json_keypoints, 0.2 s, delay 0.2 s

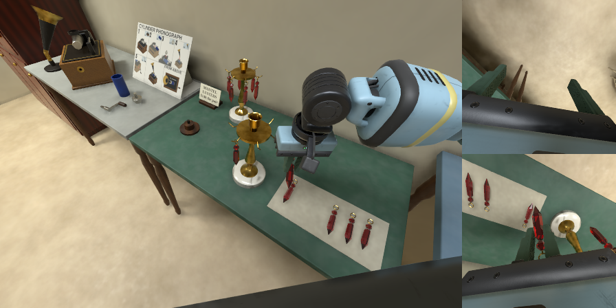R 450 -206 204, 10 -1 -100, 15 99 1, 16. L 399 420 328, 0 0 -100, 0 100 0, 110. Base. Camera 175 -12 586, 66 -10 -75, -15 -99 0
{"right": {"points": [437.9, -204.6, 323.2, 446.8, -223.6, 203.6, 452.4, -188.0, 203.8]}, "left": {"points": [399.4, 420.3, 448.3, 399.2, 485.3, 328.3, 399.5, 355.3, 328.3]}, "base": [0.0, 0.0, 0.000]}

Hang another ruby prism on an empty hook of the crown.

{"right": {"points": [421.1, -177.3, 348.9, 455.8, -193.5, 234.0, 456.8, -161.5, 234.3]}, "left": {"points": [399.3, 420.5, 448.3, 399.2, 485.4, 328.3, 399.5, 355.4, 328.3]}, "base": [-0.1, 0.0, 0.000]}
